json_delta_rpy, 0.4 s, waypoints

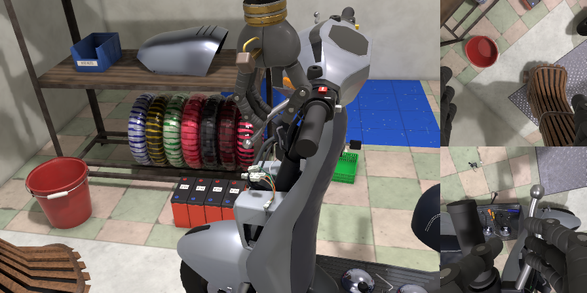R 520 -723 1048, 4 -5 -100, -59 80 -7, 23, tips 0 -21 145, 23 20 147, 0 20 147, -23 20 146. L 435 372 1162, 0 0 -100, 0 -100 0, 126, tips 0 76 145, 23 -74 147, 0 -74 147, -23 -74 147. Camera 155 -1190 1363, 41 74 -53, 84 -53 -8

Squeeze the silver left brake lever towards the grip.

{"right": {"position": {"x": 0.7, "y": -0.5, "z": -8.6}, "rotation": {"roll": -0.1, "pitch": -0.1, "yaw": 0.0}, "thumb": {"thumb_x": 0.0, "thumb_y": 0.4, "thumb_z": -0.4}, "index": {"index_x": 0.0, "index_y": 0.0, "index_z": 0.1}, "middle": {"middle_x": 0.0, "middle_y": 0.1, "middle_z": -0.1}, "ring": {"ring_x": 0.0, "ring_y": -0.2, "ring_z": 0.0}}, "left": {"position": {"x": -0.2, "y": 0.2, "z": 0.1}, "rotation": {"roll": 0.0, "pitch": -0.1, "yaw": 0.0}}}
